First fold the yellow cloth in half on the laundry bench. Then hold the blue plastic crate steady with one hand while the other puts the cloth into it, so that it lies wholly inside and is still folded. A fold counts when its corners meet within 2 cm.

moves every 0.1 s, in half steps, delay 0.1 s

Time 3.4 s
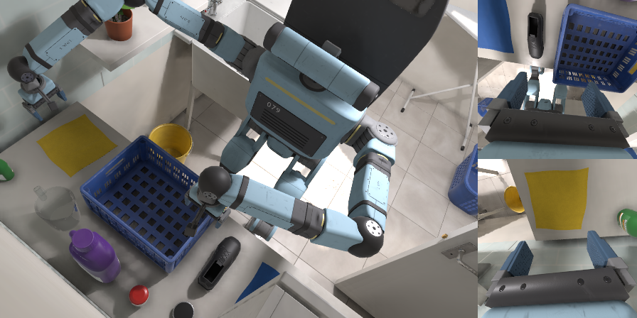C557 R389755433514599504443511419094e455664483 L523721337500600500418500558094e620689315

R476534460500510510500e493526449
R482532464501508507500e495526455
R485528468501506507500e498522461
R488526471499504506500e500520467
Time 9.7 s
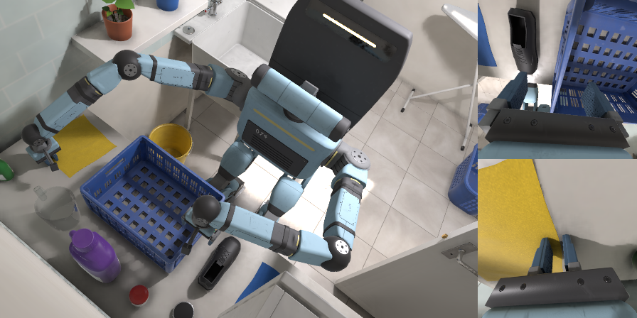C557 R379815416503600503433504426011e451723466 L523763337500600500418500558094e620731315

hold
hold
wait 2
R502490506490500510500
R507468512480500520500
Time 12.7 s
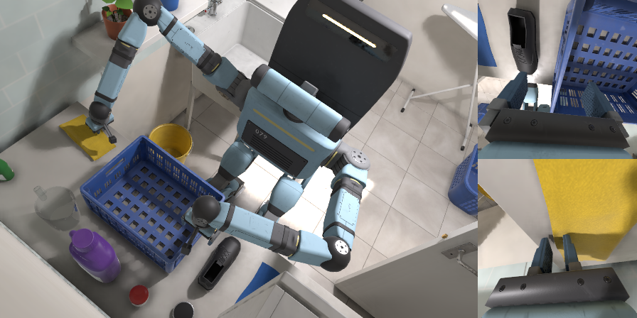C557 R417811457480596520433502425022e464693504 L523763337500600500419500558094e620731315

R509454495498514501500e517488528 L487500487
R508442481496528501522e520480512 L471500472
R507452474493534501500e509492511 L454504457
R506474472493536501500e495508514 L446510451
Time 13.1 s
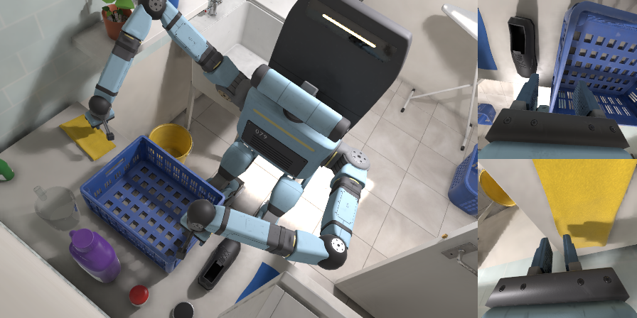C557 R419800455482596521423500436022e467691509 L519763332500600500418500558060e617732316

R503492478493536501500e491510502 L463522468
R504498482493534501500 L486530488
R506496482494534502500 L499520496
R507498479494534502500
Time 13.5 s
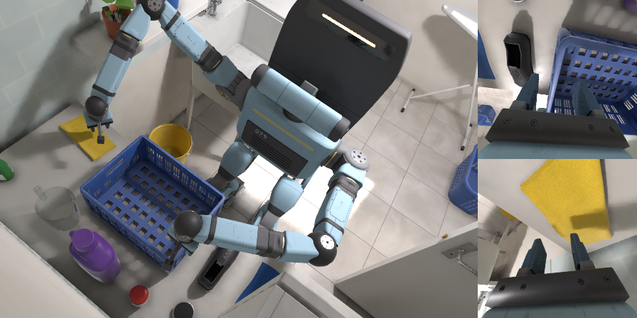C557 R420798450487597520409496459044e466692510 L512768327500600500419500558060e611734319

R506500478491534502500
R504502476491534502500 L498502501
R506500475493534501500e492510496
R507500474493534501500e488520507
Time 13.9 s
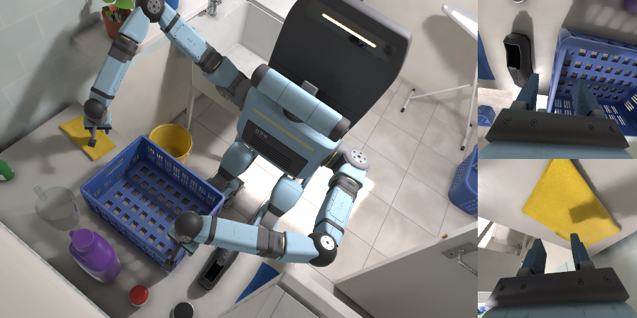C557 R421798445491598517401493485044e466691506 L512768327500600500419500558060e611734318

R506502478493534501500e493512501
R504500476493534501500
R506498475491534502500
R506500475491534502500
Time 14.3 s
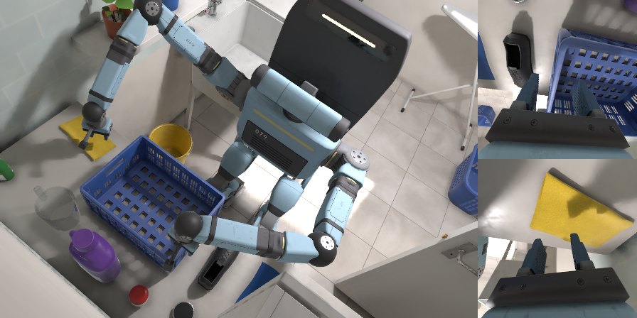C557 R422798440494599514401493513044e464694505 L512768327500600500419500558060e611735319

R506502478493534501500
R504502482493534501500e494506499
R504502482491534502500e490516510 L500500500
R505508481491534502500e491512502
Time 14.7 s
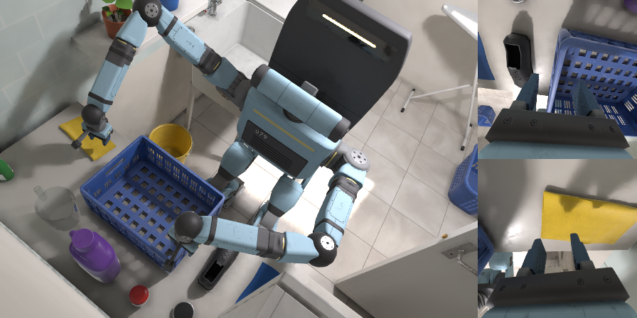C557 R424798435496600509408493539044e464694503 L512768326500600500419500558060e611735319

R506522478493534501500
R506532475494532502500
R502530480496526501500
R501522489496518501500
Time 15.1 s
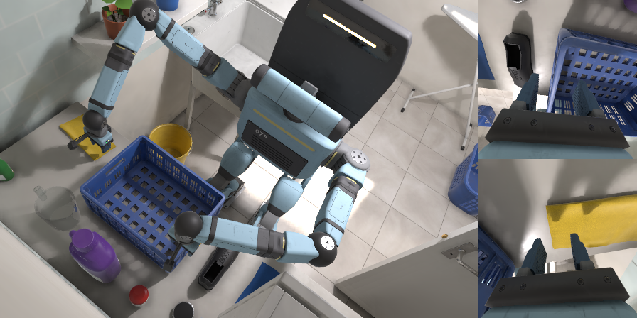C557 R425804430497600505421495561044e462695499 L512768326500600500419500558060e611735319

R500512497496510501500
hold
R500498500500500500500
hold
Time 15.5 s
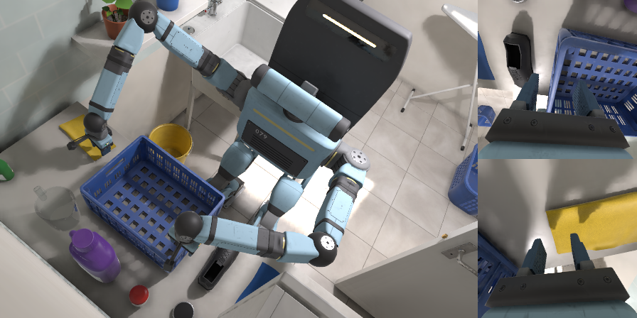C557 R425806429497600503425496566044e461696497 L512768327500600500418500558060e611735319

R500502500 L500502500
R504510502 L500510500
R505518503 L503520500
R507526502 L503530500
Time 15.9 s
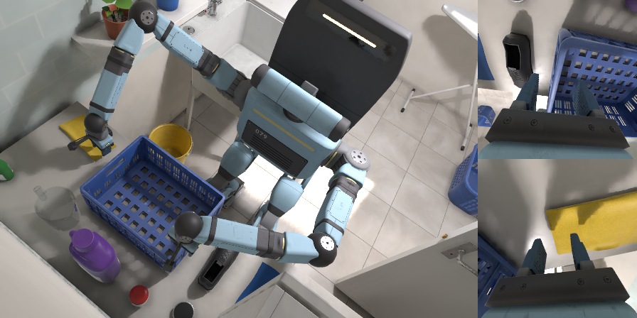C557 R425807429497600503425496566044e461696497 L512770327500600500419500558060e611735318

R508532504 L502538499
R505526503 L502540499
R501518502 L500536500
R501514502 L500528500
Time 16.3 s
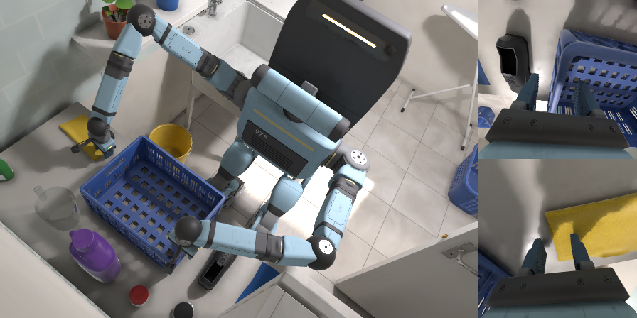C557 R427813430497600503425496566044e460698495 L513778326500600500419500558060e612739317

R500512500 L500520500
R500508500 L500510500
R500506500
L500500500
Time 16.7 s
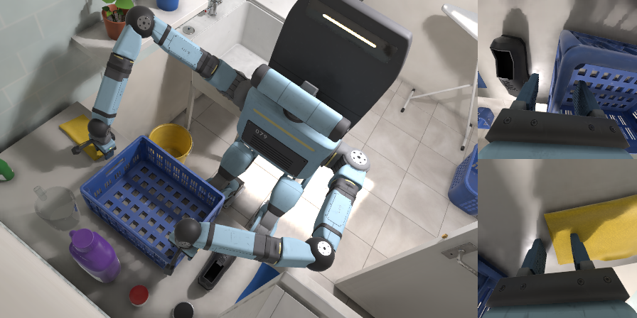C557 R427815430497600503425496566044e459699494 L513781327500600500418500558060e612741317

hold
L500502500500500500460
L500500500500500500460
L499500498500500500460
L499500498500500500469
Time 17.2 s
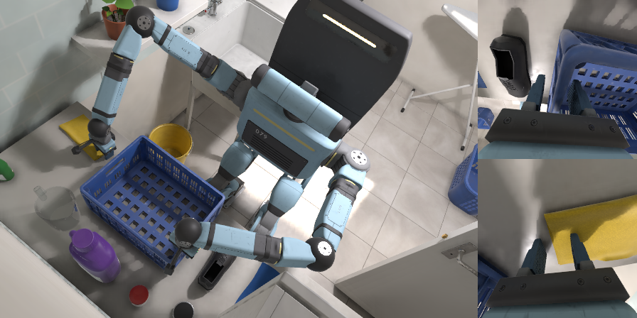C557 R427815430497600503425496566044e459700495 L513782327500600500419500558031e612741317

hold
hold
R500506500502500499460
R500506500500500500460
R500506500501500502460
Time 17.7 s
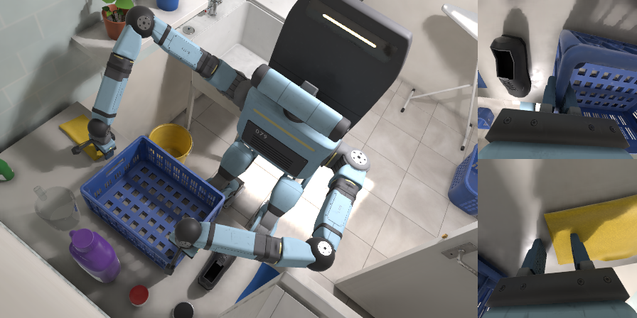C557 R427815430497600503425496566044e459700495 L513781327500600500419500558010e612741317

R500508500502500499476
hold
R501508502500500500500
hold
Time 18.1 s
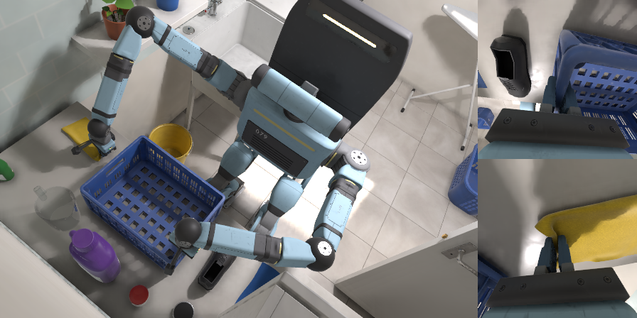C557 R427815430497600503425496566008e459700494 L513781327500600500419500558010e612741317

hold
R498488501
R498464504499500498500
R495434504498500497500
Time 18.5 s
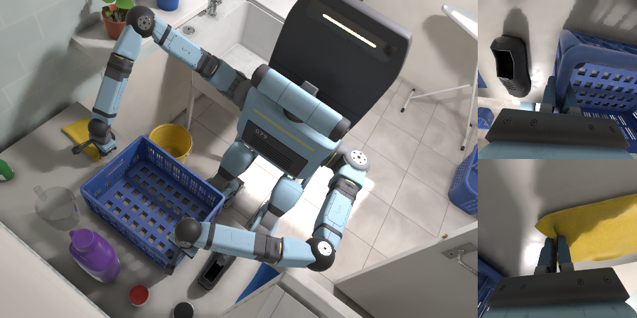C557 R427814430497600503425496566008e459699495 L513781327500600500419500558010e612741317

R494414505
R492408506499500498500
R495408507498500497500
R495410504
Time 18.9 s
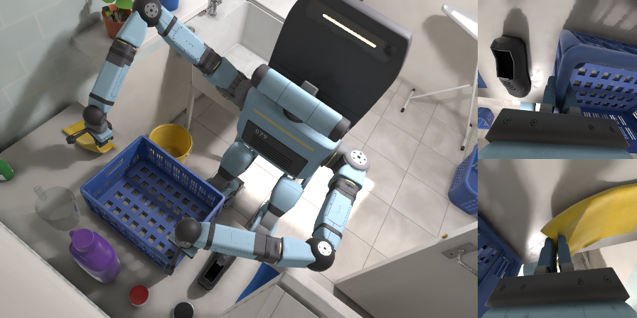C557 R425796431498600501425498566008e464693504 L513781327500600500419500558010e612741317

R494408502500500497500
R497406502
R498406501499498498500
R497404500e518490526
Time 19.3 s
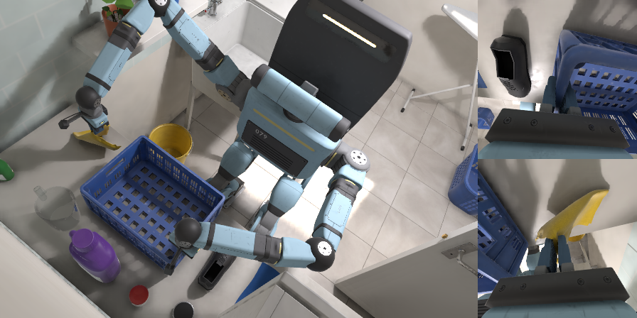C557 R424775432500600501425500566008e470688511 L513781327500600500419500558010e612741317

R500400500500496500500e512498529
R502400499e515492519
R502400499502498499500
R500400497502498499500e512488506
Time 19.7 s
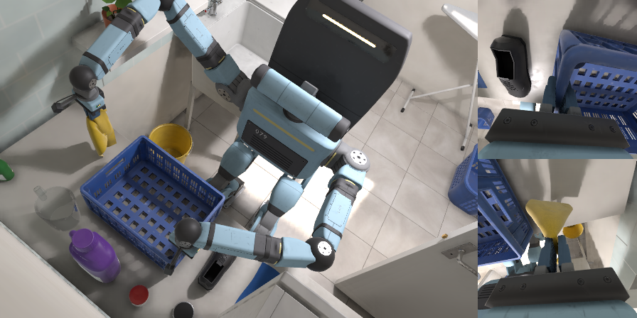C557 R424753432500600500423500564008e474686517 L513781327500600500419500558010e613741317

R500402497500496500500e503498508
R507404492e510488497
R521408481500498500500e509488488
R542426462501496502500e504490482
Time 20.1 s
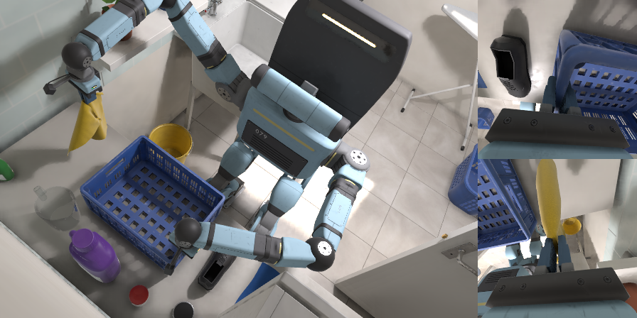C557 R425730432501600500422501563008e476683518 L513781327500600500419500558010e613741316

R556450448501496502500e506484472
R567474437500496500500e497492470
R574490432e493496468
R573500435499496498500e488502466
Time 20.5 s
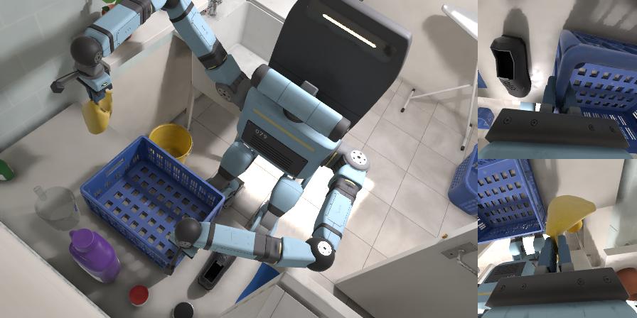C557 R437718421500600500420499560008e477681512 L513781327500600500419500558010e612741317

R575502434e483508462
R573504435499496498500e485504458
R569512439e485504455
R549534456500498500500e478518469
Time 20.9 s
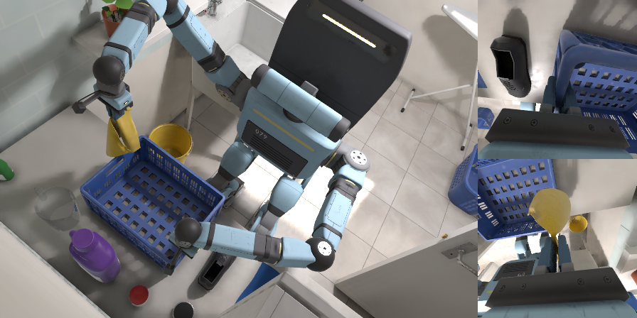C557 R454718406500600500419500558008e475681504 L513781327500600500419500558010e612741317

R524556476e478522484
R508556491e483516495
R503542498
R502522499
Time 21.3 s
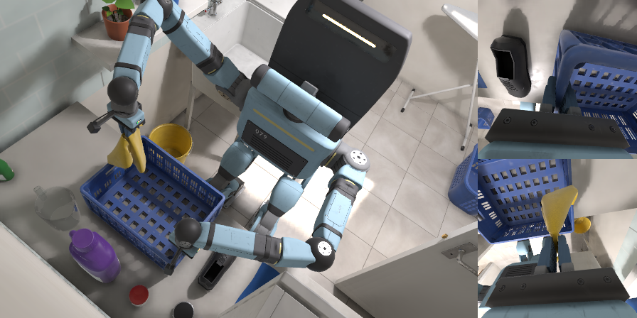C557 R462727400500600500418500557008e471684499 L513781327500600500419500558010e613741317

hold
hold
hold
hold
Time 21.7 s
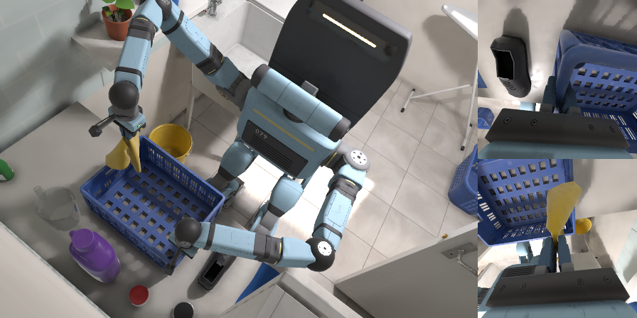C557 R462730400500600500418500557008e470685499 L513781327500600500419500558010e612741317

hold
hold
hold
hold
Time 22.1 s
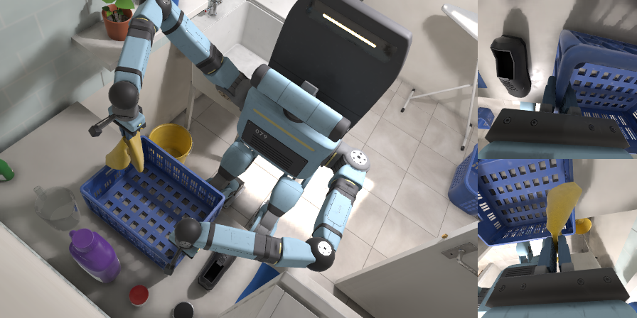C557 R462730400500600500418500557008e470685499 L513781327500600500419500558010e612741317

hold
hold
hold
hold
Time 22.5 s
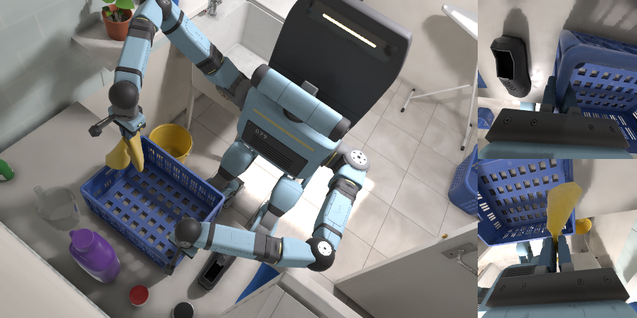C557 R462730400500600500418500557008e470685499 L513781327500600500419500558010e612741317

hold
hold
hold
hold
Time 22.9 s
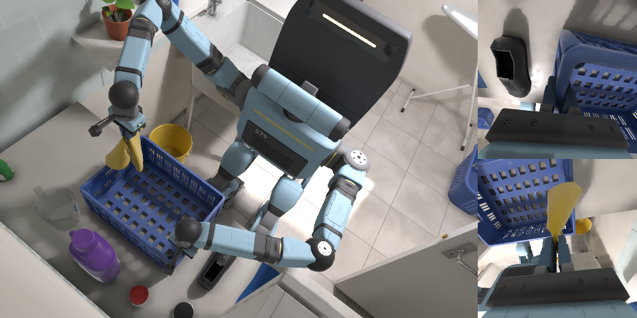C557 R462730400500600500418500557008e470685499 L513781327500600500419500558010e612741317

hold
hold
hold
hold
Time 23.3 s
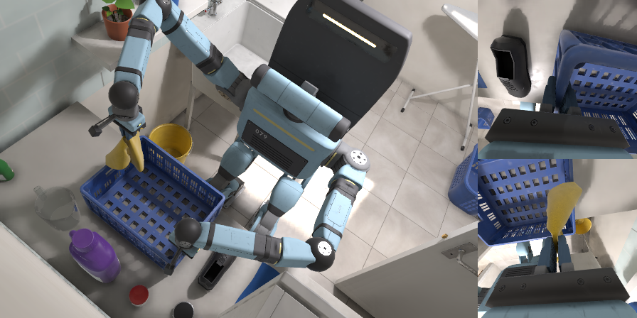C557 R462730400500600500418500557008e470685499 L513781327500600500419500558010e612741317

hold
hold
R494484502
R485464504
R477442506
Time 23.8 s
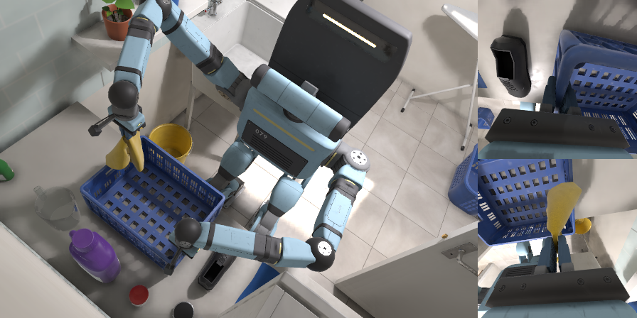C557 R461729400500600500418500557008e470684500 L513781327500600500419500558010e612741317

R468430507
R451436513
R434454519e495506497
R419478523e484516500
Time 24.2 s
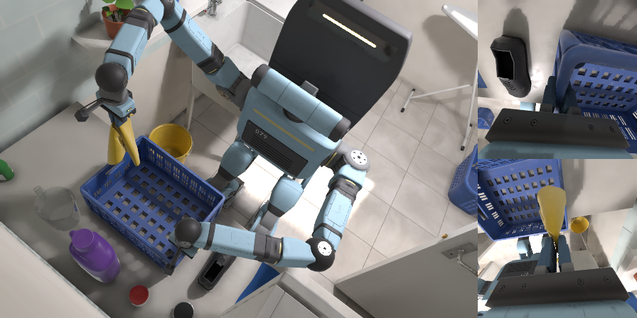C557 R454715402500600500418500557008e473682499 L513781327500600500419500558010e612741317

R410496525e482520499
R409502526
R410504528
R413514525
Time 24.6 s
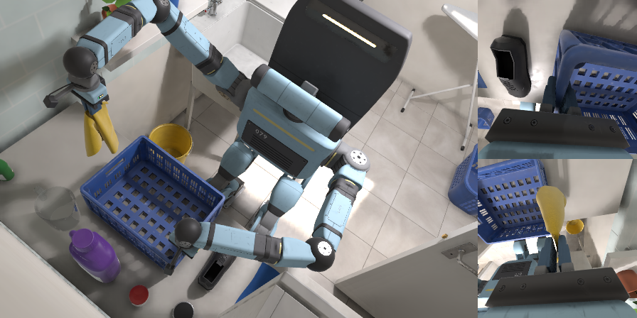C557 R434712407501600500418500557008e469686499 L513781327500600500419500558010e613741317

R414522524
R423532522
R435540521
R444550516e477530500
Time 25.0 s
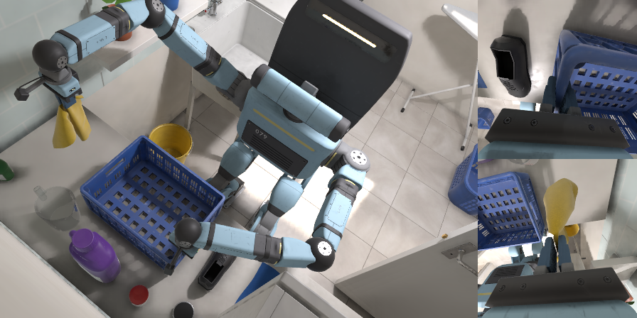C557 R415716412501600500418500558008e465691497 L513781327500600500419500558010e612741317

R448556515
R451560513
R456558512
R465546510
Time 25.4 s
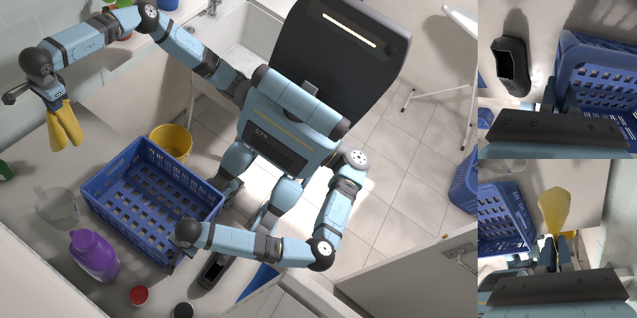C557 R403729416500600500418500558008e460697497 L513781327500600500419500558010e613741317

R476532509
R488516504
hold
hold
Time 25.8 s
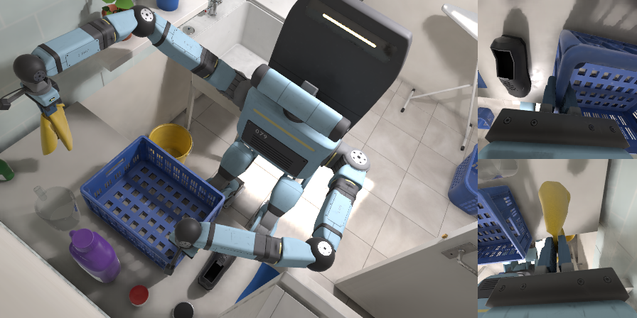C557 R398736418500600500418500557008e458700496 L513781327500600500419500558010e613741317

R500500500
hold
hold
hold
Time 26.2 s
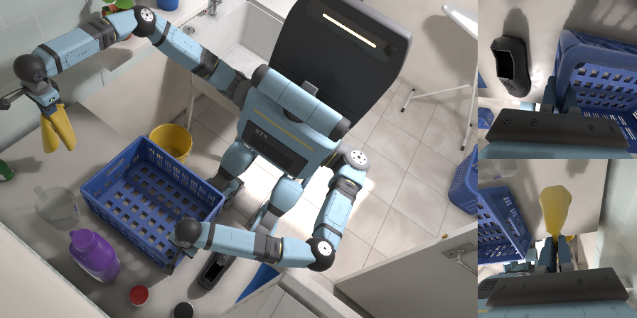C557 R398736418500600500418500557008e458700496 L513781327500600500419500558010e612741317

hold
hold
hold
hold
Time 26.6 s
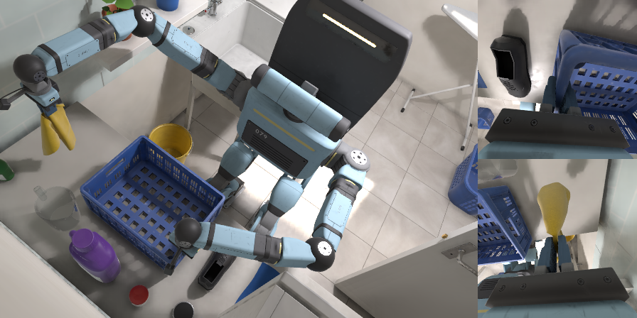C557 R398736418500600500418500558008e458700496 L513781327500600500419500558010e612741317

hold
hold
hold
hold
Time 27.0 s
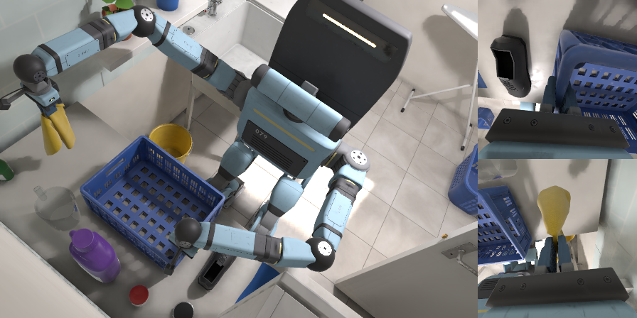C557 R398736418500600500418500558008e458700496 L513781327500600500419500558010e612741317

hold
hold
hold
R502500499502502499500
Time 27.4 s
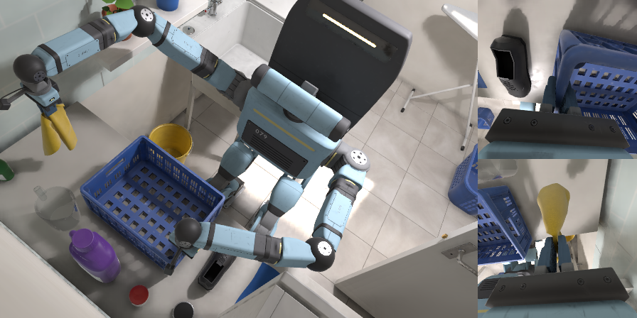C557 R398736418500600500418500558008e458700496 L513781327500600500419500558010e612741317

R508502501502508499500
R518504506506516498500e509488505
R528506513510526497500e519472505
R542506518512538496500e526462507
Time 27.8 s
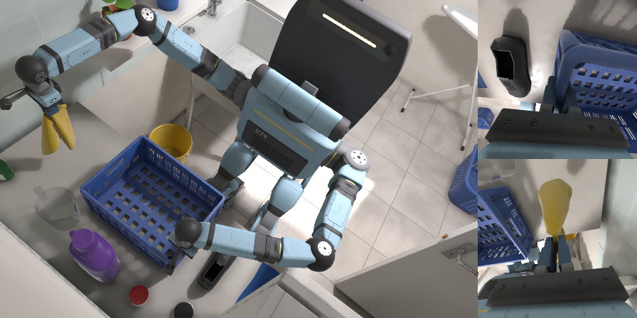C557 R399737418501600503422499563008e459699497 L513781327500600500419500558010e612741317

R551510526515548493500e533456510
R555516538517558489500e537454512
R560518547517566486500e538454516
R560520554515572483500e538458526
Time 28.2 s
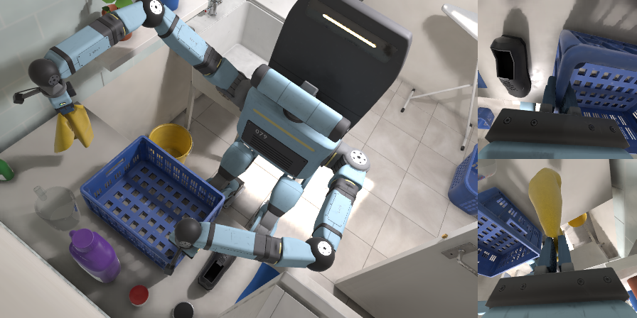C557 R410739424509599512450494586008e466690499 L513781327500600500419500558010e612741317

R561520559514574482500e537464534
R560518560510572480500e536472543
R554516556508568481500e535478548
R547514550505560483500e530484548
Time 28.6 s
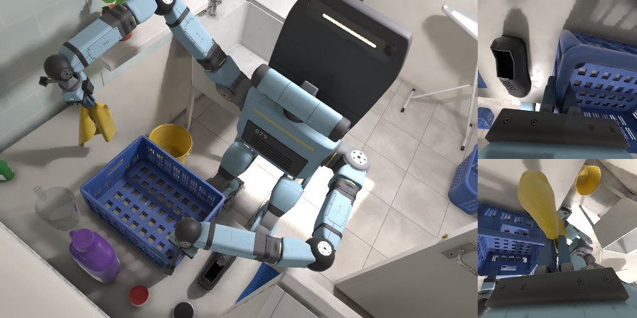C557 R424744437529595511502488599008e475682507 L513781327500600500419500558010e612741317

R535512538502546486500e525490541
R525508526500530490500
R514504515501518494500
hold
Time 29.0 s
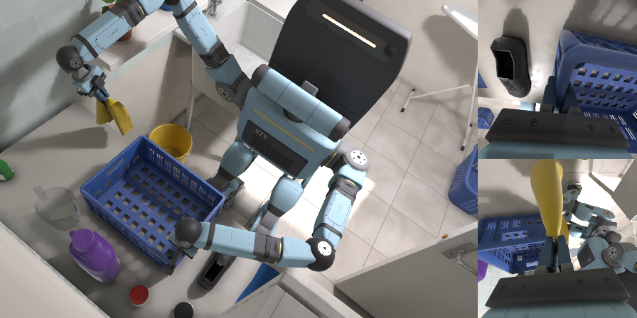C557 R432747446541591500536484592007e480679517 L513781327500600500419500558010e612741317

hold
hold
R500500500500500500500
hold
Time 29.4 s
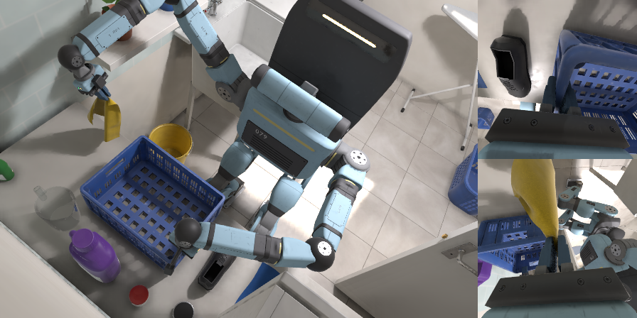C557 R433747447541591499539483590007e481679518 L513781327500600500419500558010e612741317

hold
R493518498501496504500e485516507
R483536495502490509500e469534512
R472554494504486512500e456548512
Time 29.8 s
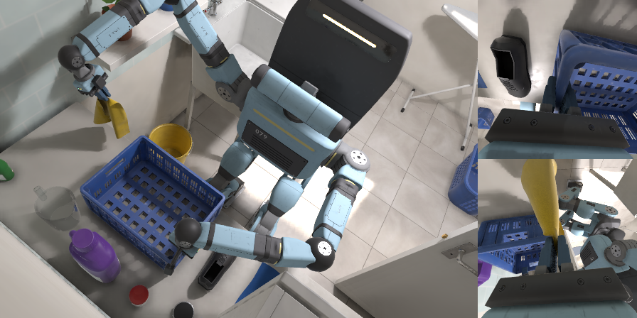C557 R432748447540592500538483591007e480680518 L513781327500600500419500558010e612741317

R465566492504484515500e459544499
R463572491504482518500e469528483
R463570491503482520500
R463570491502482519500
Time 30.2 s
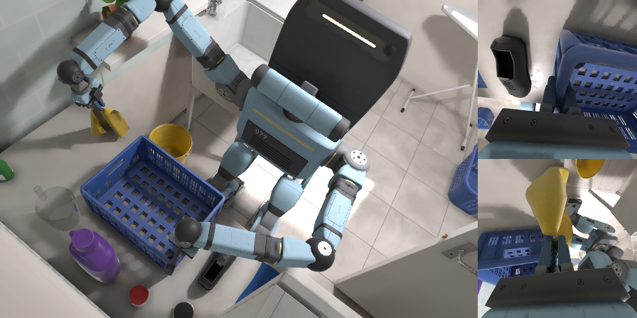C557 R425762445530595507529484595007e471689517 L513781327500600500419500558010e613741317

R463572491504480518500
R463572491505480519500
R463570491505482519500
R463570491504482518500
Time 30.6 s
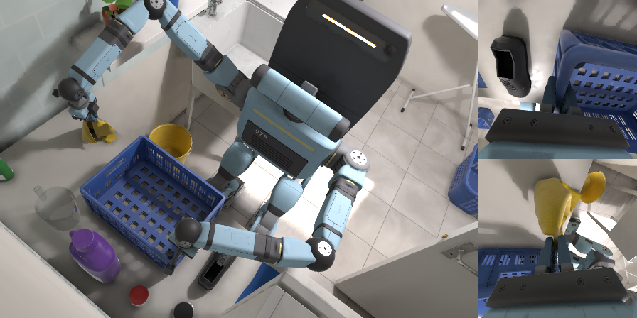C557 R417778443515598513516484597007e466693510 L513781327500600500419500558010e613741317

R463572491504480518500
R463570491503480520500
R463566491503484520500
R467556487502494516500
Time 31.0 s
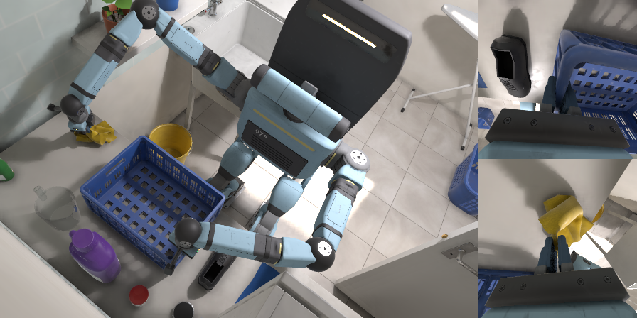C557 R409794441499598517504483598007e461697502 L513781327500600500419500558010e613741317

R471542482501504514500
R473530475500518510500
R475522471498530507500e483526465
R477516470497534505500e481532479
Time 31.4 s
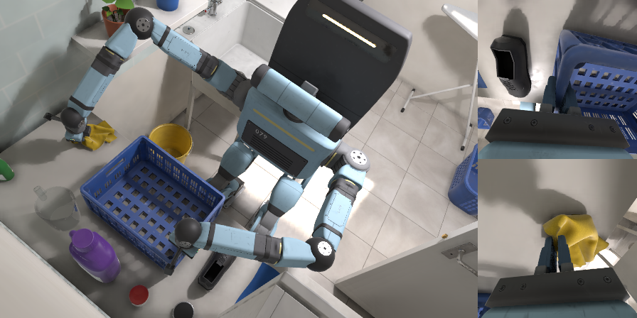C557 R402804437489598519509482598007e458701492 L513781327500600500419500558010e612741317

R479512473497536502500e486526475
R481510472497536502500e491518466
R482510471498534504500e494516464
R483510472497534505500e492520473
